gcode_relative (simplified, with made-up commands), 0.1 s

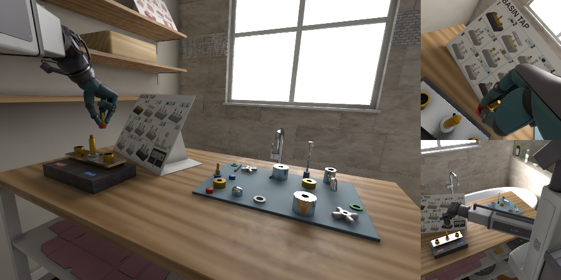R 533 487 182, 0 0 -100, 98 21 0, 4, tips 15 38 121, 24 55 121, 6 59 122, -8 28 64, -17 31 56. Base. Camera 172 -153 273, 83 52 -22, 54 -84 3

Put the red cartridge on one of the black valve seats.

G91 G1 X-7.9 Y22.3 Z-3.5 A0.2 B0.2 C0.8 S0.0
